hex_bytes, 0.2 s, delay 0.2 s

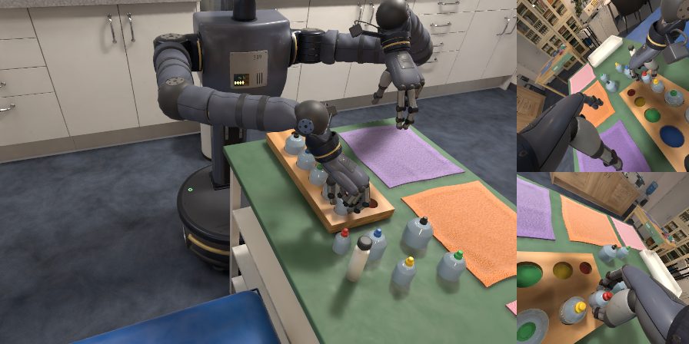R 221 547 578, 0 100 0, 91 0 -42, 25, tips 15 25 124, 24 65 125, 7 66 125, -10 43 56, -22 42 50. L 339 411 762, 0 100 0, -30 0 95, 96, tips 15 12 123, 23 -106 124, 6 -106 125, -10 -40 66, -21 -39 60. Base. Camera 600, 3 63 78, 100 -5 0

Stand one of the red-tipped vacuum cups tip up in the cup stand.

800800800800800800E2E7F176F82C80983F81280483F81B800800800800800800800800800800800800000800800800800800800800800800800800800800800800800800800
